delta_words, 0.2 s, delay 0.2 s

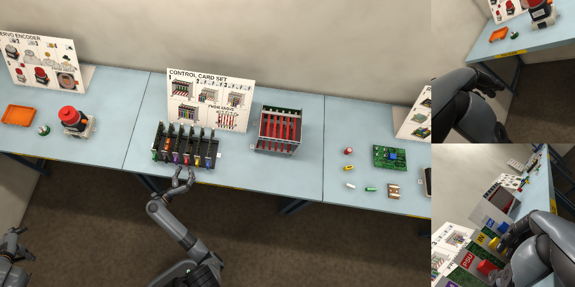R -148 1290 393, 16 0 99, 99 1 -16, 26, tips 17 25 124, 25 67 125, 6 67 125, -14 68 121. L -717 1135 55, 0 100 0, 55 0 -83, 96, tips 17 13 122, 29 -106 123, 6 -107 125, -18 -107 121. Base. Camera 1368, 0 93 38, 100 0 0

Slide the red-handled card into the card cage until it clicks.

R right 4 down 5 away 25 tipaway 0 close 13t500506500i499492500m500492500r501491500 B500500500
